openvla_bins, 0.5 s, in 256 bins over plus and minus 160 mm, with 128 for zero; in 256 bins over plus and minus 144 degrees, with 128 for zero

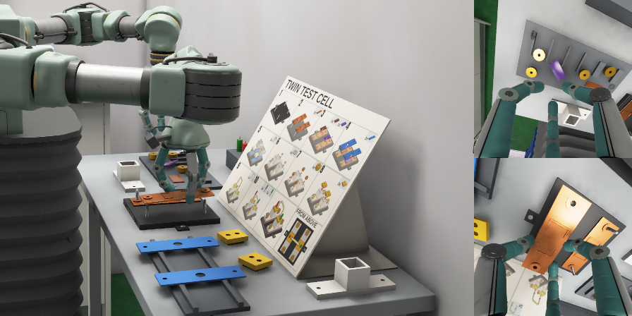R -103 63 1551, -4 96 27, -33 -26 91, 47, tips 0 -41 147, 22 13 145, -24 14 145. L -176 -72 1868, -3 96 27, 94 12 -33, 34, tips 0 25 147, 22 -13 147, -22 -13 147. Base. Camera 535, 4 -96 -27

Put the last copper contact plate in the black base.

128 129 127 128 128 128 57 128 128 128 128 128 128 128 128 128 128 128 128 128 128 128 62 128 128 128 128 128 128 128 128 128 128 128 128
